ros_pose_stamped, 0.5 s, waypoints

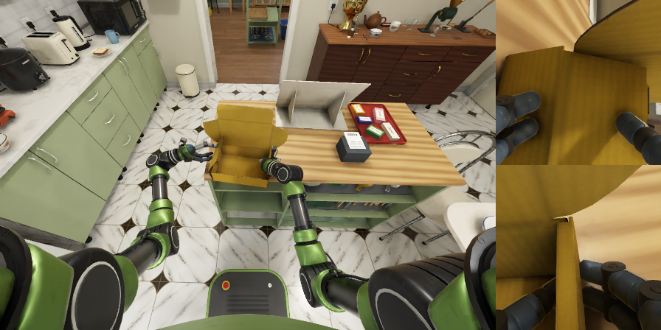R 643 -108 34, 75 -11 -66, -15 -99 0, 3, tips 0 -13 145, 12 7 146, -12 7 146. L 644 164 102, 39 -86 -34, -5 -39 92, 59, tips 0 38 145, 12 -38 147, -12 -39 146. Base. Head 0 54. Camera 105 1 745, 58 0 -81, 0 -100 0
right_pose: {position: {x: 0.6428, y: -0.1078, z: 0.0345}, orientation: {x: 0.907, y: -0.068, z: 0.414, w: 0.030}}
right_gripper: {position: 0.0029}
right_thumb: {thumb_x: 0.0000, thumb_y: -0.0127, thumb_z: 0.1446}
right_index: {index_x: 0.0115, index_y: 0.0073, index_z: 0.1457}
right_middle: {middle_x: -0.0115, middle_y: 0.0073, middle_z: 0.1460}
left_pose: {position: {x: 0.6444, y: 0.1645, z: 0.1021}, orientation: {x: 0.814, y: 0.089, z: 0.179, w: 0.545}}
left_gripper: {position: 0.0594}
left_thumb: {thumb_x: 0.0000, thumb_y: 0.0381, thumb_z: 0.1453}
left_index: {index_x: 0.0115, index_y: -0.0375, index_z: 0.1468}
left_middle: {middle_x: -0.0115, middle_y: -0.0392, middle_z: 0.1465}
base: {forward: 0.0000, left: 0.0000, turn_left: 0.000}
head: {pan: 0.001, tilt: 0.949}

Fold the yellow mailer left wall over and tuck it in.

right_pose: {position: {x: 0.6423, y: -0.1074, z: 0.0278}, orientation: {x: 0.900, y: -0.068, z: 0.428, w: 0.035}}
right_gripper: {position: 0.0000}
right_thumb: {thumb_x: 0.0000, thumb_y: 0.0154, thumb_z: 0.1294}
right_index: {index_x: 0.0115, index_y: -0.0164, index_z: 0.1320}
right_middle: {middle_x: -0.0115, middle_y: -0.0185, middle_z: 0.1301}
left_pose: {position: {x: 0.6497, y: 0.1494, z: 0.0949}, orientation: {x: 0.876, y: 0.054, z: 0.222, w: 0.424}}
left_gripper: {position: 0.0538}
left_thumb: {thumb_x: 0.0000, thumb_y: 0.0323, thumb_z: 0.1443}
left_index: {index_x: 0.0115, index_y: -0.0325, index_z: 0.1458}
left_middle: {middle_x: -0.0115, middle_y: -0.0364, middle_z: 0.1462}
